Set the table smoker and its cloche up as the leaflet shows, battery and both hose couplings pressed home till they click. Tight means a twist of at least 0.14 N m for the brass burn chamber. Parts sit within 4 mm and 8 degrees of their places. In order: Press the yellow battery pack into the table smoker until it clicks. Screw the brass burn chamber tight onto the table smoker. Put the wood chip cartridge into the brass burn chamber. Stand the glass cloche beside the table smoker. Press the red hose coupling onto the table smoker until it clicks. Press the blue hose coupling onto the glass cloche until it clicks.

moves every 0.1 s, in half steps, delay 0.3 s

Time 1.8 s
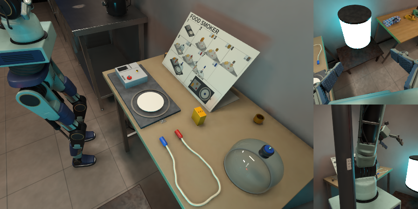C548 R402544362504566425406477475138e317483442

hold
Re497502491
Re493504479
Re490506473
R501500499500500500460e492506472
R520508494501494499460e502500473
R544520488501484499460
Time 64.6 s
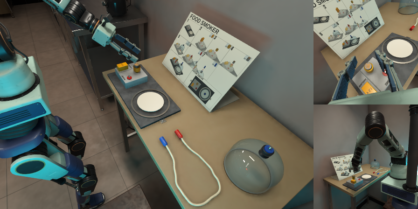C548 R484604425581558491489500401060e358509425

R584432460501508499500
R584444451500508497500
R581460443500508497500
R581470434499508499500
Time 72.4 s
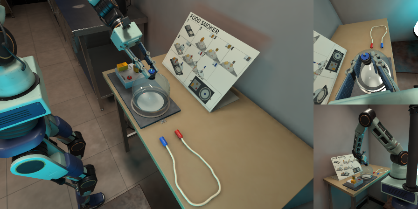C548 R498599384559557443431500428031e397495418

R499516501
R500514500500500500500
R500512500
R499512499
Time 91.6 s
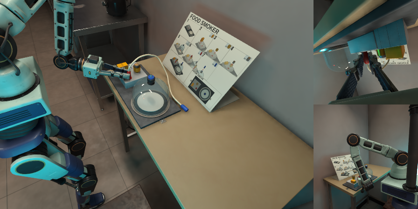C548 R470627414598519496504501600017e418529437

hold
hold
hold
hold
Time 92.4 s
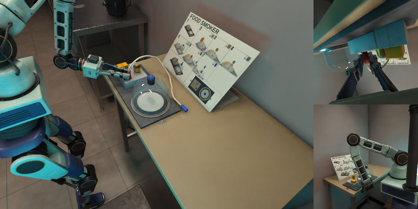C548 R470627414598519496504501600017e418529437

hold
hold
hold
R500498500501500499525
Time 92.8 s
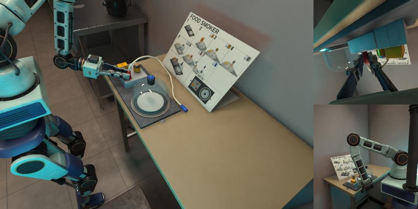C548 R470627414598519496504501600017e418529437

hold
hold
hold
hold
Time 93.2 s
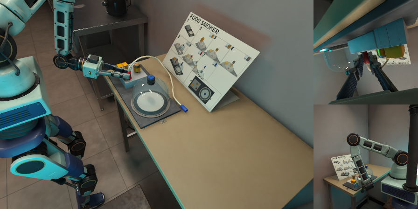C548 R470627414598519496504500600017e418529437

hold
hold
hold
R489498500
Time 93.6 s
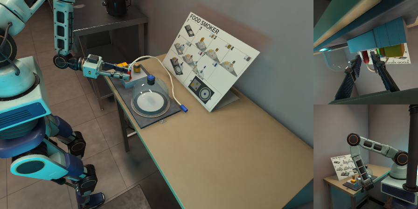C548 R470626414598519496504500600042e418529437

R467492501
R450486504
R445482504
R450468507500502503500e479464490
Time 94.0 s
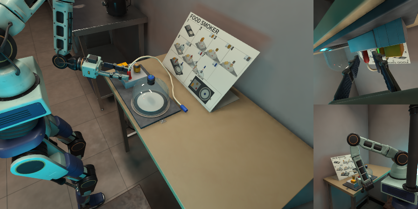C548 R467626414598519496504500600042e416529437

R467442512501504507500
R491420517504508513500
R518408521506510517500
R542406517507510518500
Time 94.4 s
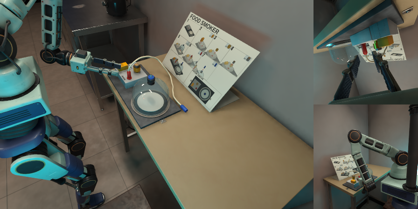C548 R457618416598521495505500600042e411519434

R561412505507510521500
R574424489507510521500
R585444470508510520500
R594462455508510520500
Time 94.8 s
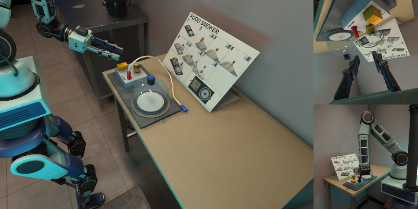C548 R464598419593536488514497599042e411489405

R595476448507510518500
R594482444507510518500
R592484443507510518500
R594484441506510520500
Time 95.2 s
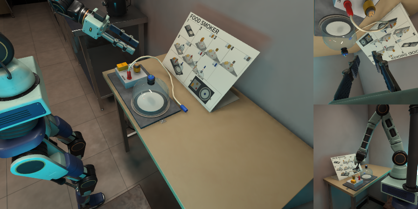C548 R484589410584551483523494597042e407478382

R594486441506508520500
R592486443507508518500
R594488441507510518500
R595500443507510518500
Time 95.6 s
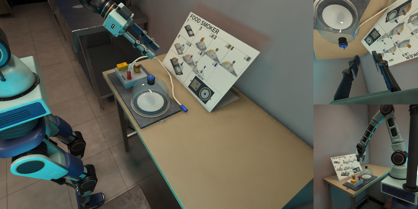C548 R504586398574564480531494595042e408476373

R591522447507512521500
R580548453507512524500
R563574464507512524500
R544594473508512523500
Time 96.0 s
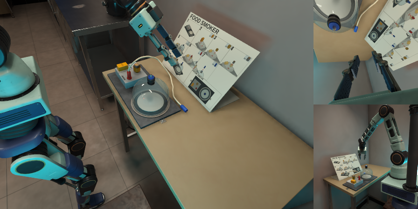C548 R525587386561576478540494591042e420479371

R527604485508510520500
R518608490507508518500
R514604494506508517500
R511588494504506513500
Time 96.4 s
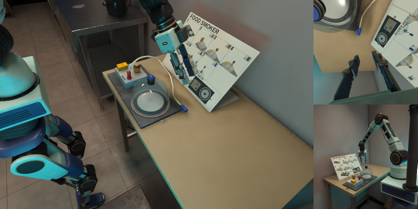C548 R536606379544587478550497587042e440490370

R506570497504506510500
R504544496504504507500
R501520499
hold
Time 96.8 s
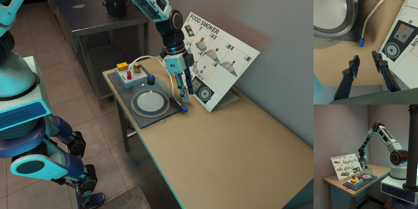C548 R538625378533592479555500584042e454502369

hold
hold
R499518496499500501492
R497538491499502501500
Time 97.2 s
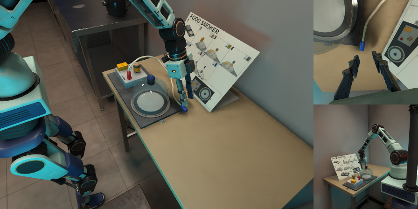C548 R538628378532593480555500583042e456504368

R499546493
R500542494
R500532497
R499526501
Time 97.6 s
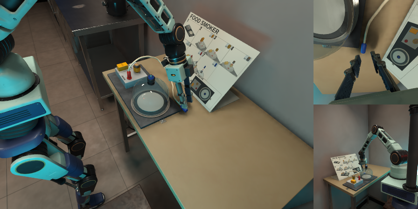C548 R538634377531593479556501583034e458507369

R504514507
R510504516
R513500518e503508514
R514500523
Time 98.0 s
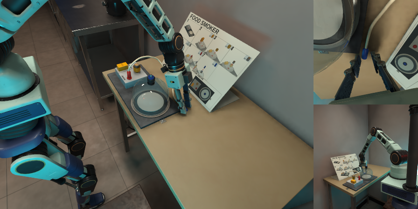C548 R538640377531593479556500583034e461511370

R514498523
R508500520
R496500513
R486500508
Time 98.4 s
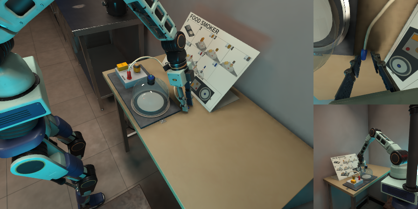C548 R541640382531593479556501583034e462513373

R489500503
R496500501
hold
hold
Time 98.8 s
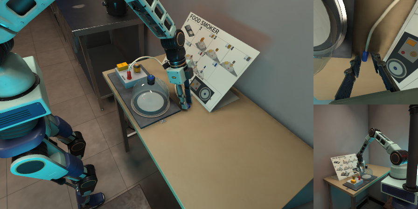C548 R540640384531593479556500583034e461512374

R500500500500500500466
hold
hold
hold
hold
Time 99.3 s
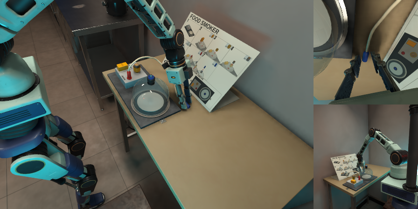C548 R540640384531593479556500583028e461512374

hold
hold
hold
R500496500
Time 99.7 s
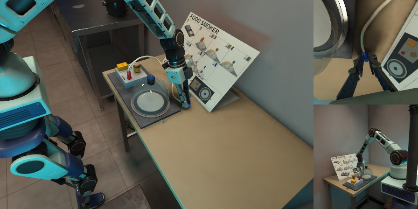C548 R540640384531593479556500583017e461512374

R500476500
R500454500
R497440500507504501500
R493438499514510503500
R489446497520516506500
R487456498527520507500
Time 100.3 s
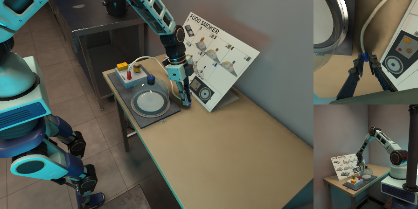C548 R539633384531593479556500583017e458507371

R484460498531522509500e489484424
R484460498532522507500e488488411
R486458497532522507500e487494409
R484460498531522509500e485500414
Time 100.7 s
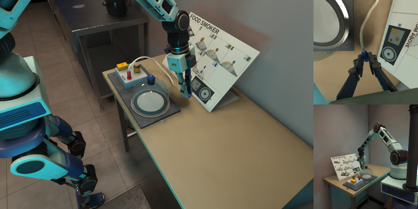C548 R537622384525596491566489574017e454502358

R484462498531522509500e484504415
R484462498532522507500e481508415
R486460497532520507500e481514415
R484460498532522507500e478520415
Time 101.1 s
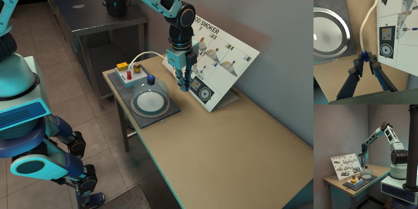C548 R533612384520597510579478558017e451501340

R484462498531522509500e478524418
R482464498531522509500e475528418
R480468497532522507500e472534418
R477472497532522507500e468540416
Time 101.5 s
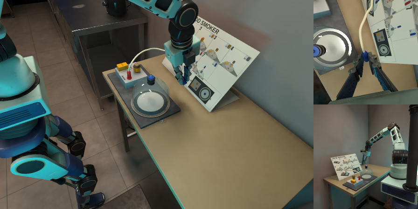C548 R530604384519594530588471537017e445504322

R472478497534522509500e467544418
R469484497532522507500e464550418
R466490497532520507500e460558419
R462496495532520507500e455566423
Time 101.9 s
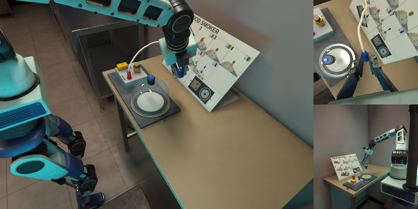C548 R525596383520586547594470515017e438511305

R459500495532522507500e451572425
R459500495531522509500e447572432
R458500497531520509500e444562443
R458500497531520506500e440552453
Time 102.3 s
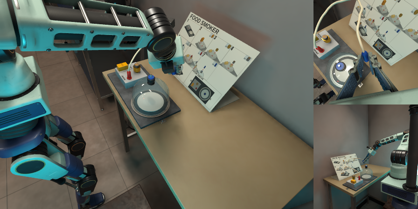C548 R517595382525574563596474492017e428524288

R459500495531522506500e437558456
R458502494531522509500e432564457
R459502493530520507500e439556470
R465502495525516506500
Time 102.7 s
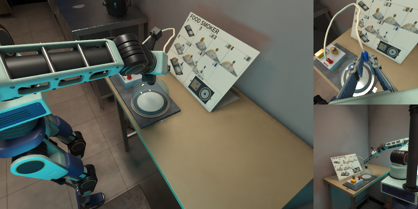C548 R508594382533559573594483471017e415536276

R470502496521514504500
R479502496516510504500
R490500499508504503500
R497500500
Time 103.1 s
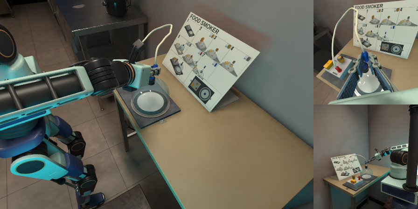C548 R500594381542545579589496455017e402546271

hold
hold
hold
hold
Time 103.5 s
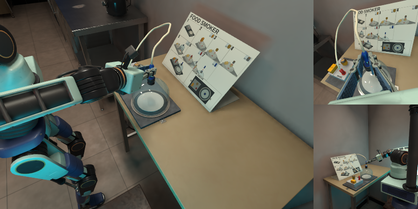C548 R498595380544541580588500452017e400549270

hold
hold
R499502504
R497506506
R499508504
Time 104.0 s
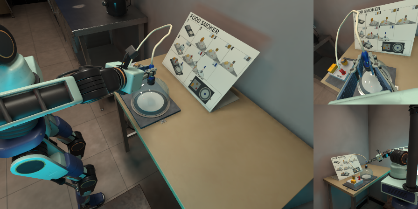C548 R498595380544541580588500452017e400549270

R499508501
R500508500
R500508500
R500508500
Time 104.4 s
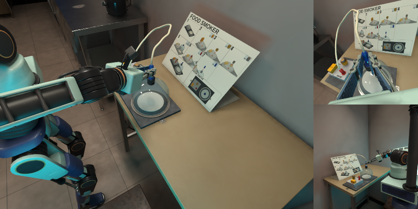C548 R497596381544541580588500452017e400549270

R499506499
R499506499
R500508500
hold
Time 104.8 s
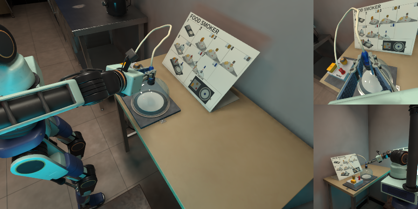C548 R497597381544541580588500452017e400550270

hold
R500510500
R500518500
R500522500
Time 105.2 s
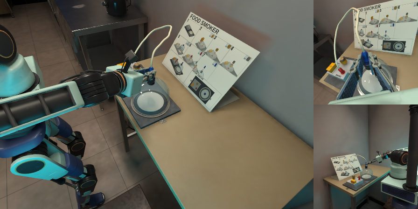C548 R497598381544541580588500452017e400551270

R500524500
hold
hold
R500506500
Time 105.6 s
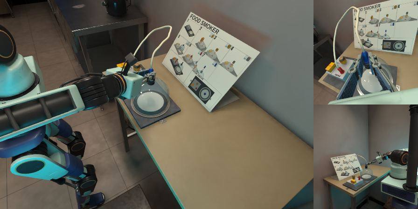C548 R497600381545539580588499452017e400554269

R500500500
R500498500
hold
hold
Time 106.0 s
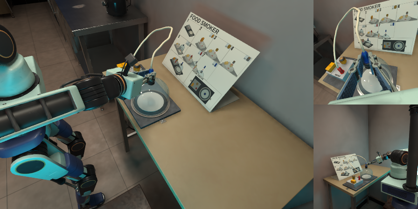C548 R497600381544541580588500452017e400553270

hold
R500498500
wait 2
R500498500500502500525
hold
